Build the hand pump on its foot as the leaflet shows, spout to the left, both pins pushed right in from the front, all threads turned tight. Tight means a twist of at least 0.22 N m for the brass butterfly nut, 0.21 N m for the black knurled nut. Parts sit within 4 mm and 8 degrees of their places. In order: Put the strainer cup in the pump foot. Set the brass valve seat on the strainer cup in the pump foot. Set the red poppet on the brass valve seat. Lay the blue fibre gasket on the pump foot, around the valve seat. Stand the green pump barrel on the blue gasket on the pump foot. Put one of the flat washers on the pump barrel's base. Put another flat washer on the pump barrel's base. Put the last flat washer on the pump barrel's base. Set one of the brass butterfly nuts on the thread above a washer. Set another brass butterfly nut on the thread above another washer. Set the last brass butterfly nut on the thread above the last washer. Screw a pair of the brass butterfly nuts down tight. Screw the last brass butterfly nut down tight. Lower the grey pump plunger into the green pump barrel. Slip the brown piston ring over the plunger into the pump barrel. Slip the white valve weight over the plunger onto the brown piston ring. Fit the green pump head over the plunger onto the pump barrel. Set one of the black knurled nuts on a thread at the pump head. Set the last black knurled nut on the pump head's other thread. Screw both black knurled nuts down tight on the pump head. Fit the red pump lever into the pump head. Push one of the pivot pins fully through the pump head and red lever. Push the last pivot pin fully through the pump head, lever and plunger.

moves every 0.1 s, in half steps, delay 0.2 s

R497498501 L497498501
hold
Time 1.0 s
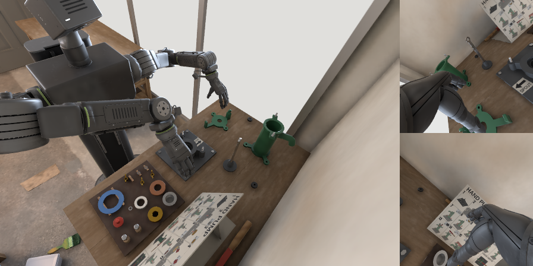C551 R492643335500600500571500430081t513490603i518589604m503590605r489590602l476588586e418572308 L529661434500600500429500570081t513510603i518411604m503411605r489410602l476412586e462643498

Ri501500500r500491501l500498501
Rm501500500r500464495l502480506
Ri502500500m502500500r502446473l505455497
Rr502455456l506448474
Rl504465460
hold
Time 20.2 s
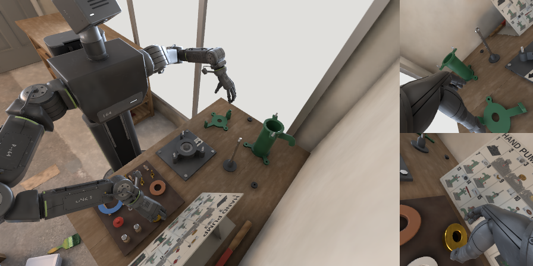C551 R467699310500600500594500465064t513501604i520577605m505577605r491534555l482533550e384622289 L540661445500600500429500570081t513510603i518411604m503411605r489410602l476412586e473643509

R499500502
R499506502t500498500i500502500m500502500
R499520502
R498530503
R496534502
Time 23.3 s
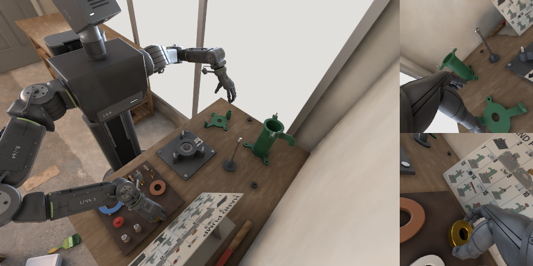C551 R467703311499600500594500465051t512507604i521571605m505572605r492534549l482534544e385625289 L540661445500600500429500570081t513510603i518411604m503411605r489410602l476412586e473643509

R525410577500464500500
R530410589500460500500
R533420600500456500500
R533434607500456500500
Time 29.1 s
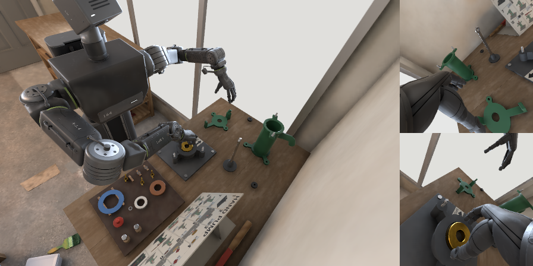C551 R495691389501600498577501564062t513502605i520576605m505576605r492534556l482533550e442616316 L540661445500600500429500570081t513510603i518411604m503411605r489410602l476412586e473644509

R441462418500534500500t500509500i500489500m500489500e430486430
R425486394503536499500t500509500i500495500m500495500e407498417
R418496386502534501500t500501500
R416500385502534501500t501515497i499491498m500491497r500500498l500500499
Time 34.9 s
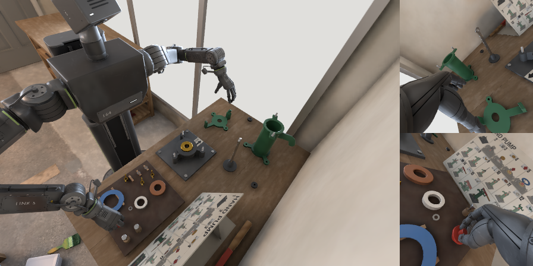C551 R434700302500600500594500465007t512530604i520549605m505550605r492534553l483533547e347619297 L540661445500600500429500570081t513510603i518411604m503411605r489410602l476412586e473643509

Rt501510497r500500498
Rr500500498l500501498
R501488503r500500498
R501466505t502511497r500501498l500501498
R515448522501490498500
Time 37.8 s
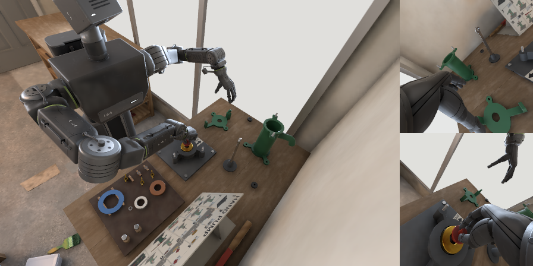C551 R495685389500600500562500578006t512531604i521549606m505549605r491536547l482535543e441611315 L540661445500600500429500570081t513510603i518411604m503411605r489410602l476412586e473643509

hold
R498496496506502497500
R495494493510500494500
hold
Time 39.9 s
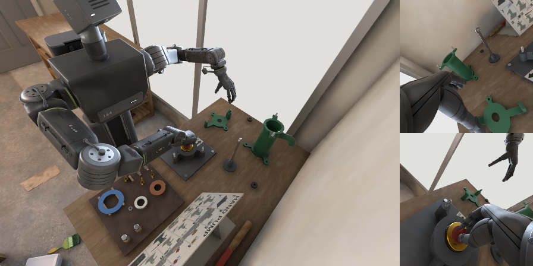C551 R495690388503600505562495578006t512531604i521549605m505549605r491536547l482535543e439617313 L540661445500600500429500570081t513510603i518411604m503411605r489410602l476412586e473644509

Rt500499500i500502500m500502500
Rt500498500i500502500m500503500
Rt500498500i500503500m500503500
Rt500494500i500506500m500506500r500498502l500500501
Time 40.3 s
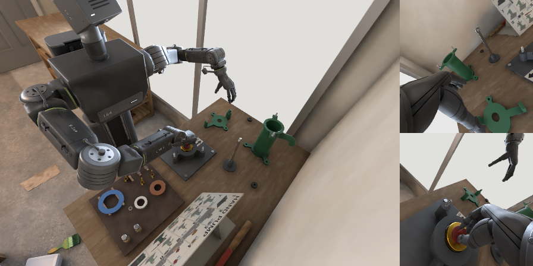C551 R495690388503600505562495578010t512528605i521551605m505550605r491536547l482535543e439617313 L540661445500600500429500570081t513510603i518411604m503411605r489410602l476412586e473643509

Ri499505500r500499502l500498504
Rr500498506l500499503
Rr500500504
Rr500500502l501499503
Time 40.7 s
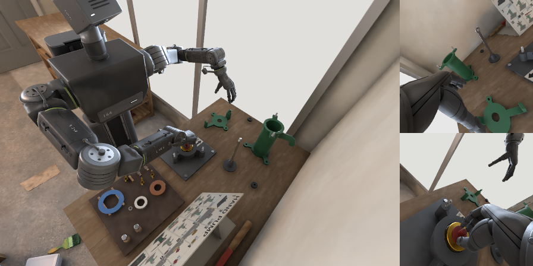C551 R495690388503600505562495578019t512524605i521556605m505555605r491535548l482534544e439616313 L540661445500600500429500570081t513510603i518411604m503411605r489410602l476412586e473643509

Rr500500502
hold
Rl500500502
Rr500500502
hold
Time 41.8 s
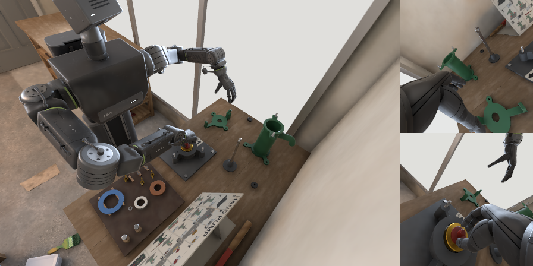C551 R495689388503600505562495578022t512522605i520557605m505557605r492534555l482533550e439615313 L540661445500600500429500570081t513510603i518411604m503411605r489410602l476412586e473643509

hold
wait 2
Rt500496501i499505501m500497498
Rt500487502i498515502m499486489
Rt500476500i496525500m500480474
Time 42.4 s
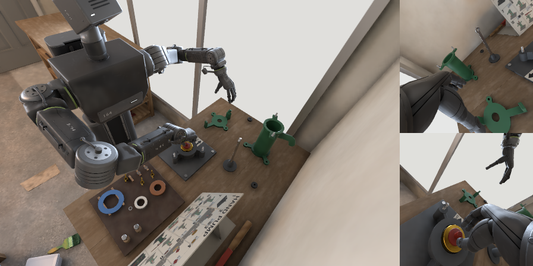C551 R495686388503600505562495578022t512522605i520557605m505557605r492534555l482533550e439614313 L540661445500600500429500570081t513510603i518411604m503411605r489410602l476412586e473643509

Rt501472498i495526498m500483463
Rt501478497i495518497m501493470
Ri496509497m501499485
Rt500495499m500500495
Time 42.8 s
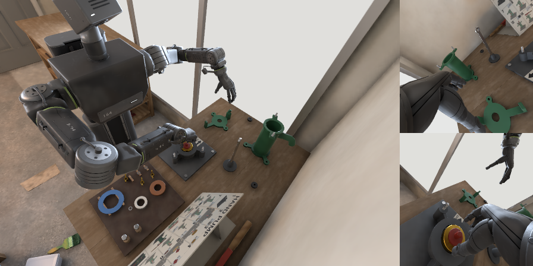C551 R495686388503600505562495578044t512502606i517580606m505537580r492534555l482533550e439614313 L540661445500600500429500570081t513510603i518411604m503411605r489410602l476412586e473643509

Rm500500497
R493500496t500502501i500497501
R475498476500490500500t500508501i500493497
R452498451500476500500t500511498i500489491
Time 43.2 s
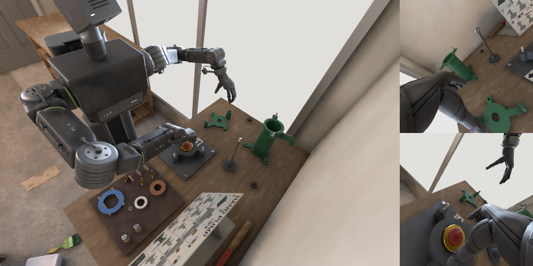C551 R495686388503600505562495578059t513489603i513586605m505536564r492534555l482533550e439614313 L540661445500600500429500570081t513510603i518411604m503411605r489410602l476412586e473644509

R430498425500464500500t500512492i500490489
R415498412498456499500t499512487i500491488
R408500403498454499500t500510488i501490493
R405500401497452501500t500511493i501489497e395530435
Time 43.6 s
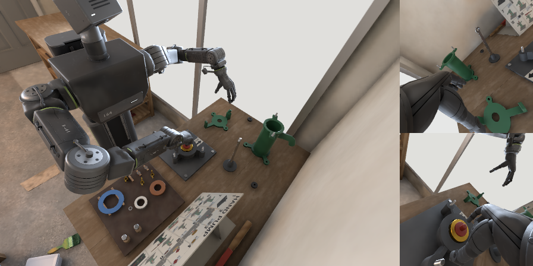C551 R489686382502600504554495584041t513501602i513573598m505536562r492534555l482533550e433613307 L540661445500600500429500570081t513510603i518411604m503411605r489410602l476412586e473644509

R405502401499452502500t501510497i501492499e394526444
R405502404499450502500t500506500i500498500e400524456
R405506404499450502500t500505499i501493498m500500499r500500499l500500499e405518464
R406510402497450501500t500498500i500499500m500501500r500499500l501500500e412512472
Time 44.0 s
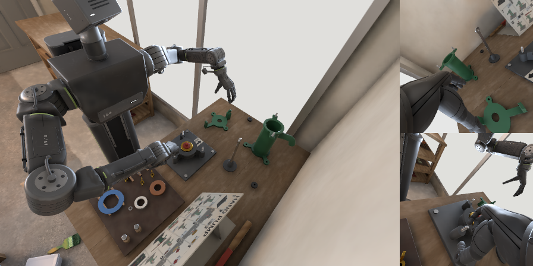C551 R474686365502600504530496595023t513514591i514562592m505536562r492534555l482533550e416617296 L540661445500600500429500570081t513510603i518411604m503411605r489410602l476412586e473644509

R405516401497452501500t500501499e415512479
R406516402497452501500t500501499i500498499e418506483
R406520402496452502500t501510497i502490496m500500498r500500498l500500498e425502487
R408524403496452502500t500501500i500499500m500499500r500500501l499500500e432502491
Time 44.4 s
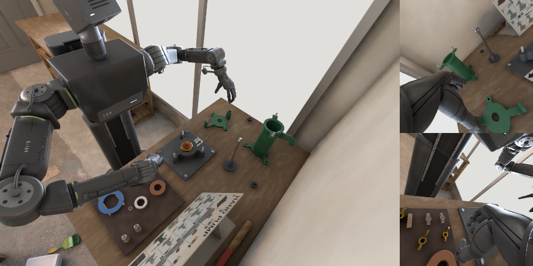C551 R459688349502600503502497600019t513516591i514559591m505537562r492534555l482533550e400620290 L540661445500600500429500570081t513510603i518411604m503411605r489410602l476412586e473643509

R408526403496452502500i499504502r500500501l500500501e437500494
R406528402496452502500t500496502e449490496
R405528404497450501500m500500501e458472497
R411530407497452501500e467468497
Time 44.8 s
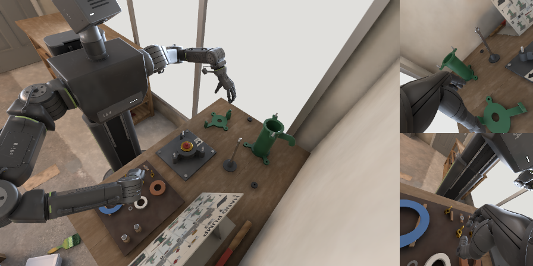C551 R444691333501600502475498597013t514520590i514556591m505536562r492533555l482533549e388620289 L540661445500600500429500570081t513510603i518411604m503411605r489410602l476412586e473643509

R427542423497462501500e482482499
R448550447498472503500
R470542469
hold
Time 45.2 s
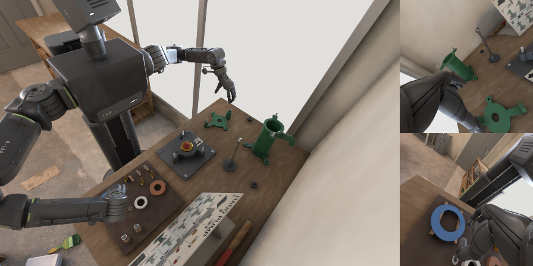C551 R429697318501600501451499587017t514518591i514560592m505536563r492533556l482533550e381616288 L540661445500600500429500570081t513510603i518411604m503411605r489410602l476412586e473643509

hold
R497500501498500499500
hold
hold
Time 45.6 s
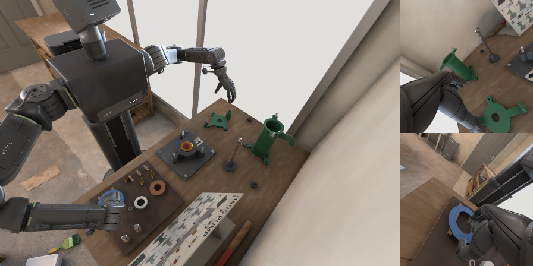C551 R426702314499600501445499584017t514518591i514560592m505536563r492533556l482533550e381618288 L540661445500600500429500570081t513510603i518411604m503411605r489410602l476412586e473643509

hold
R500514500
R501526503500498500500
R501532503
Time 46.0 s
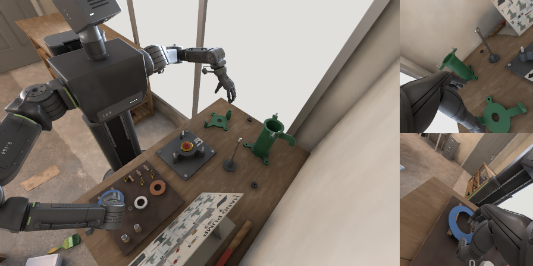C551 R426702314500600500445500584017t514518591i514560592m505536563r492533556l482533550e381618288 L540661445500600500429500570081t513510603i518411604m503411605r489410602l476412586e473643509

R499528502
R497518501498500499500
R497508501
hold
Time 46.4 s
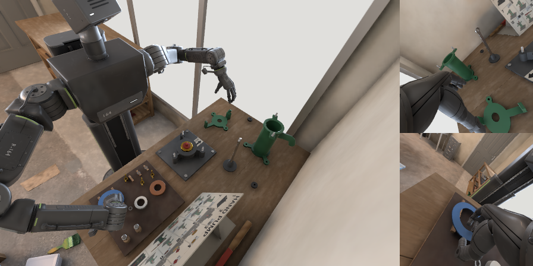C551 R426707314500600500445500583017t514518591i514560592m505536563r492533556l482533550e383620289 L540661445500600500429500570081t513510603i518411604m503411605r489410602l476412586e473643509

hold
Rt500503500i500497500
Rt501505500i501495500
Ri501495500
Ri501494500
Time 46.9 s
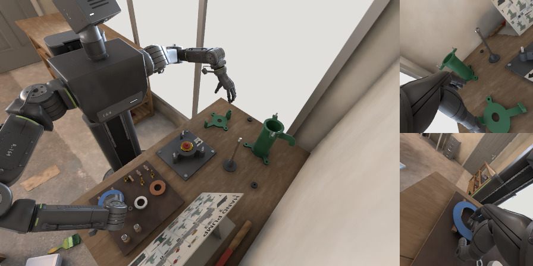C551 R426708314500600500445500583017t514519591i514560592m505536563r492533556l482533550e383621289 L540661445500600500429500570081t513510603i518411604m503411605r489410602l476412586e473643509

Rt500502500i500494500
Rt500502500i501495500
Rt500502500i501494500
Rt500499499i500499499
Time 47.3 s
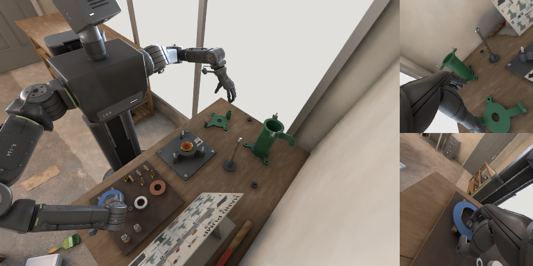C551 R426708314500600500445500583009t515523591i515553592m505536563r492533556l482533550e383621289 L540661445500600500429500570081t513510603i518411604m503411605r489410602l476412586e473643509

Rt500501499i500497498m500500499r500500499l500500499
Rt500503498i500496497m500500498r500500498l500500498
Rm500500497r500500497
Rt500505498i501495498m500500497l501500498
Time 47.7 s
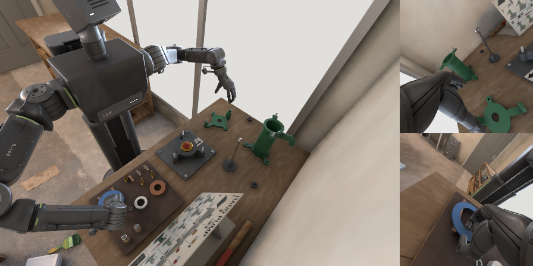C551 R426708314500600500445500583007t515523590i515550592m505536562r492533555l482533550e383621289 L540661445500600500429500570081t513510603i518411604m503411605r489410602l476412586e473643509

Rt500505498i501494498m500500497r500500497l501500498
Rt500506498i501493497m500500497
Rt500506497i501492496r500500498l500500498
Rm500500497r500500498l500500498
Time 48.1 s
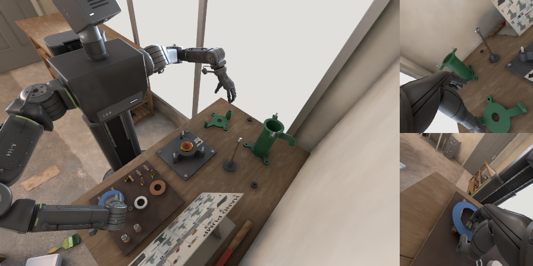C551 R426708314500600500445500583007t515524591i515551592m505536558r492533552l483533547e383621289 L540661445500600500429500570081t513510603i518411604m503411605r489410602l476412586e473643509

hold
R499490502m500500497r500500498l500501498
R501470503
R516452516500508500500
R539444541500520500500m500501499r500501499l500501499e513476498
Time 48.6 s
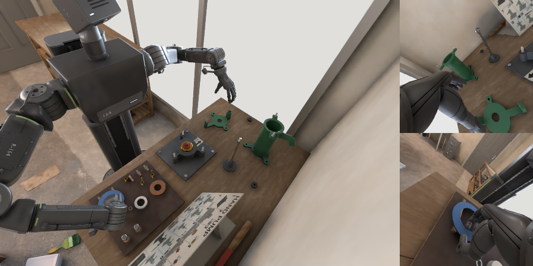C551 R426707314500600500445500583007t515524591i515551592m505536555r492533550l482533545e383621289 L540661445500600500429500570081t513510603i518411604m503411605r489410602l476412586e473643509

R563444566500532500500e535476499
R579446583500538500500
R587448589503542499500
R588450592503544499500t501507497r500501499l500501499
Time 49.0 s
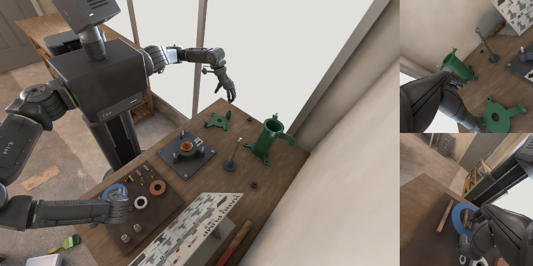C551 R431699320500600499452501588007t515524591i515551592m505537553r492534549l482534544e384617288 L540661445500600500429500570081t513510603i518411604m503411605r489410602l476412586e473643509

R588454595503544499500e567486508
R588458595501544498500
R591462599501544498500
R593468600501544498500r499501499e582486522
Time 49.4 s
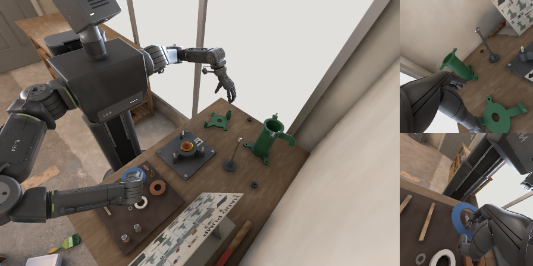C551 R446691334499600499475500597007t515524591i515550592m505537553r492535548l482535543e394615289 L540661445500600500429500570081t513510603i518411604m503411605r489410602l476412586e473643509

R593474600501544498500e586486527
R594480598501546498500e591484534
R595488599502546497500e597480544 Le500498500
R594494601504544498500e601478553
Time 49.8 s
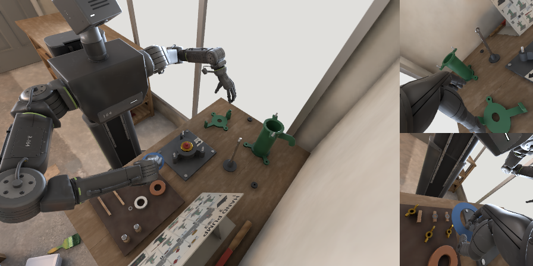C551 R460686348499600499497501600007t515524591i515550592m505537553r492535547l482535543e408612292 L540661445500600500429500570081t513510603i518411604m503411605r489410602l476412586e473643509

R594498601502544497500e606468568
R594498601501544498500e602468575
R584510590501540498500e588488571
R564526569502530497500e565520556
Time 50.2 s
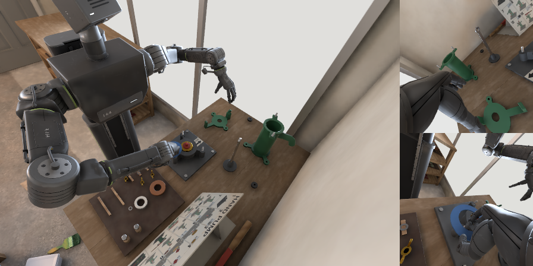C551 R478684367499600500525501597007t515524591i515550592m505537553r491536547l482535543e425608301 L540661445500600500429500570081t513510603i518411604m503411605r489410602l476412586e473643509

R540534544502520497500e538538534
R519526520
hold
hold
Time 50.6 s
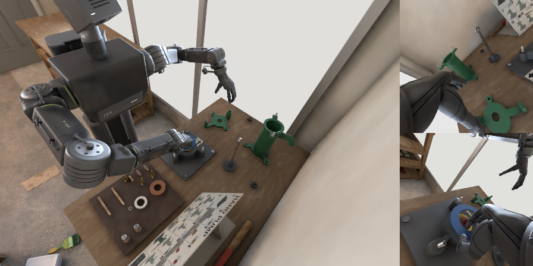C551 R490687379499600500543501590007t515524591i515550592m505537553r491536547l482535543e437609310 L540661445500600500429500570081t513510603i518411604m503411605r489410602l476412586e473643509

hold
hold
R495496504
R493494505
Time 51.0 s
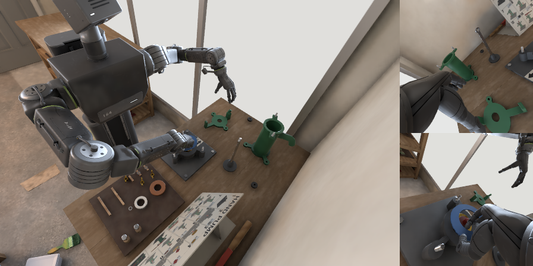C551 R491689380500600500545500590007t515524591i515550592m505537553r491536547l482535543e438610311 L540661445500600500429500570081t513510603i518411604m503411605r489410602l476412586e473643509

R493494505
hold
R497502501
R497508501
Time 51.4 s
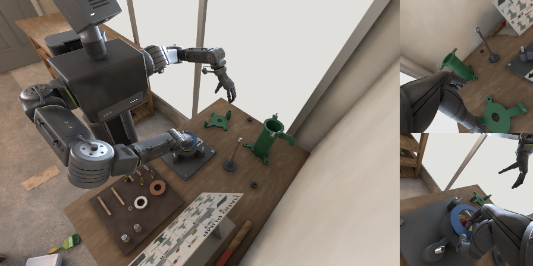C551 R491689381500600500545500589007t515524591i515550592m505537553r491536547l482535543e438610311 L540661445500600500429500570081t513510603i518411604m503411605r489410602l476412586e473643509

R497512501
R497512501e502518501
R498510499e501518498
Re498512499
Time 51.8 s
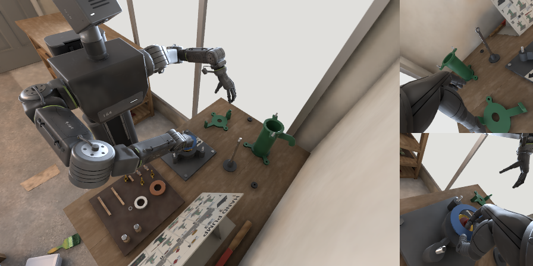C551 R491690381500600500545500590007t515524591i515550592m505537553r491536547l482535543e438610312 L540661445500600500429500570081t513510603i518411604m503411605r489410602l476412586e473643509

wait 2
R497498501
hold
Rt500504498i501496498
Rt499500500i500499500
Rt500499500i500501500
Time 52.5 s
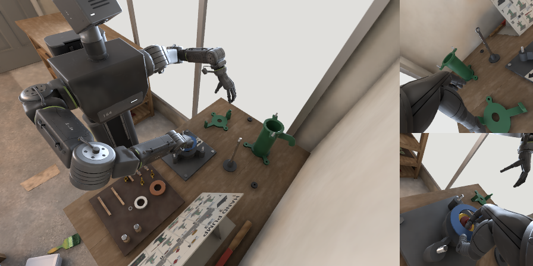C551 R491691381500600500545500589007t515524591i515550592m505537553r491536547l482535543e438612311 L540661445500600500429500570081t513510603i518411604m503411605r489410602l476412586e473643509

Rt500498500i500502500
Rt500497500i500504500
Ri499505500m500499504r500498502l500500502
Rt499500500m500500505r500498505l501498504
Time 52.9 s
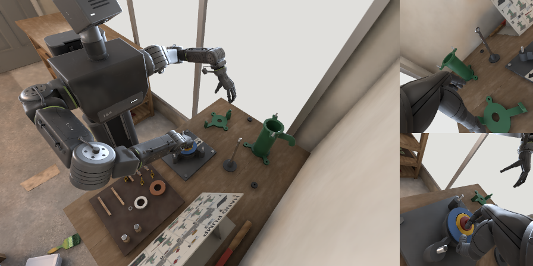C551 R491691381500600500545500590008t515523591i515551592m505537553r491536547l482535543e438612311 L540661445500600500429500570081t513510603i518411604m503411605r489410602l476412586e473643509

Rm500500506r500499504l501498505
Rm500500505r500500506l500499503
Rm500500504
Rm500500503r500500504l500500501
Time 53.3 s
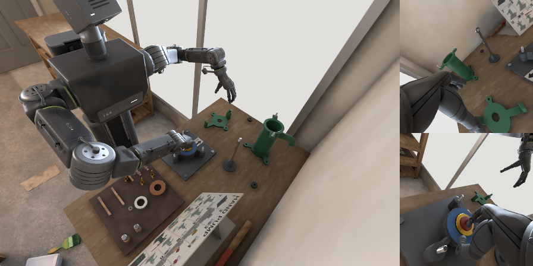C551 R491691381500600500545500590012t514522591i514556592m505537558r491534551l482534546e438612311 L540661445500600500429500570081t513510603i518411604m503411605r489410602l476412586e473643509

Rl500500501
hold
Rl500500501
R496496500 L498498496498500499500t500498501i500502501m500503500r500503500l500502501
R497478498 L499496481492502491500t500492501i500508501m500508500r500509500l500506503
R493458492500504500500l501500501 L500494463484506484500t500489501i500512501m500512500r500512500l500508504
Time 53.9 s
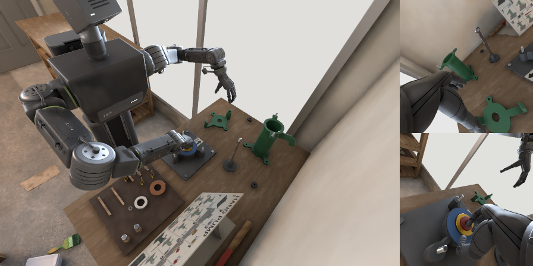C551 R491691381500600500545500589012t514522591i514556592m505537562r491534556l481534548e438612311 L540661445500600500429500570081t513510603i518411604m503411605r489410602l476412586e473643509

R485444466500516500500 L503492446476508474500t500488500i500512500m500512500r500512500
R470442439500526500500e444452454 L504492437471510470500t500488500i500511500m500512500r500511500l501506503
R462442414500536500500l500499501e421452441 L505492431468510468500t500489500i500504500m500503500r500506500l501506502
R456444403500542500500e409448441 L504492429466510467500t500497500m500501500r500501500l500507502
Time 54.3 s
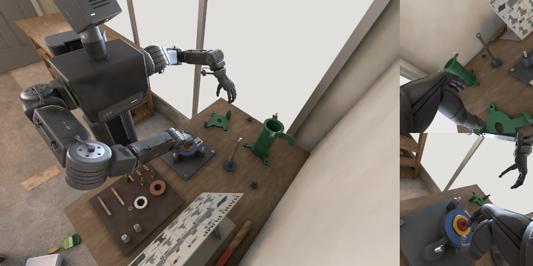C551 R490686379500600500547500588012t514522591i514556592m505537562r491534556l482534549e436608310 L541660440507599492431510571065t513500605i518423605m503422605r490422602l476419589e472646508

R457444399500544500500e406440451 L503490426466510467500t500495500i500502500m500502500r500502500
R457444399500546500500e400442456 L505490422466510467500t501482497i500510499m500507499l500502500
R457442399500546500500 L503486414467512465500t500501500i500501500m500502500
R455442398499546502500 L499482402469512466500t500504500i500499500m500501500
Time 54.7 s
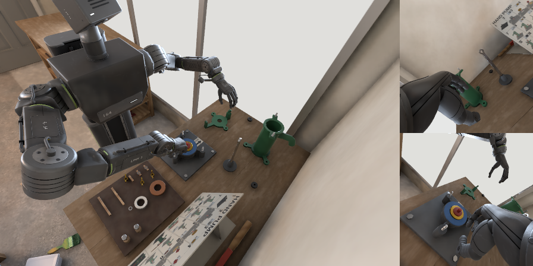C551 R484676364500600500566500575012t514522591i514556592m505537562r491534556l482533550e422599300 L542659427524593473439536571052t513492604i518427605m503426605r490427602l477427592e469654504

R453442397499544502500 L491474387475512467500
R453444397499544502500 L485468378479512472500
R456442396500544500500e387470488 L479462372488512477500
R456444396499546502500e388474493 L473456374497510482500t500501500
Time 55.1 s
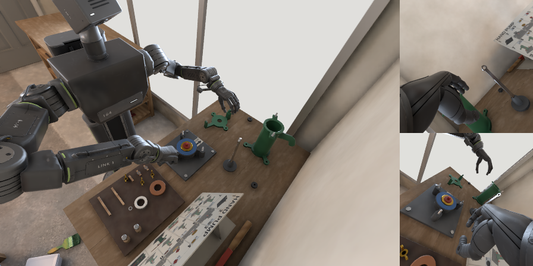C551 R478668349501600500581499558012t514522591i514556592m505537562r491534556l482533550e403592294 L543657414537583457451556567047t513489604i518430605m503430605r490429602l477427592e470662497

R456442396499546502500e394482499 L469452374502508485500
R457444399499544502500e400492502 L468450375505508487500
R458448404499542502500e408504503 L466450374504508489500
R463454416499536502500e423518502 L468450375506508490500e590516365
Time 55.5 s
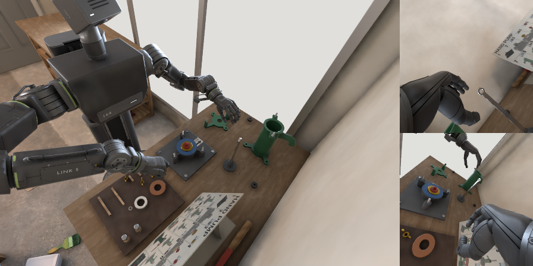C551 R470657330500600500595499532012t514522591i514556592m505537562r491534556l482533550e384588292 L540650389545574450464566566049t513491604i518429605m503430605r490429602l477427592e482671483

R475468444499524502500e447520500 L468450375506508490500
Re475512499 L468450375506508490500
R495494493500504500500i500500499 L468450375506508490500
L468452375504508489500
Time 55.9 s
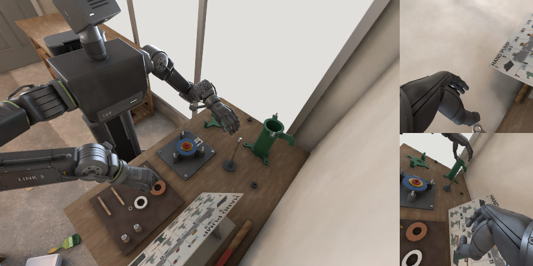C551 R464649316500600500599500511012t514522591i514556592m505537562r491534556l482533550e370590293 L534642368548573450472566569050t513492604i518429605m503430605r490429602l477427592e497674462

L468452375504508489500
L467452377504508489500
L469454385506508490500
R499500502 L473460399506508490500
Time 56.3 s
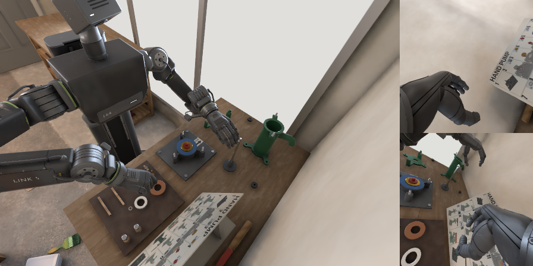C551 R463649314500600500600500510012t514522591i514556591m505537562r491534556l482533550e369590293 L529634347550571450479566573050t513492604i518429605m503430605r490429602l477427592e505672437

L482472432
hold
hold
hold
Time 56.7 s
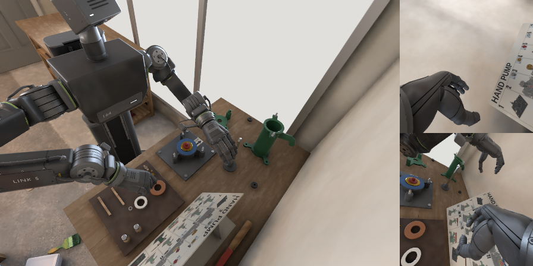C551 R463649314500600500600500510012t514522591i514556591m505537562r491534556l482533550e369590293 L525627329552570451486564575050t513492604i518429605m503430605r490429602l477427592e507666419

hold
hold
L499500502
hold
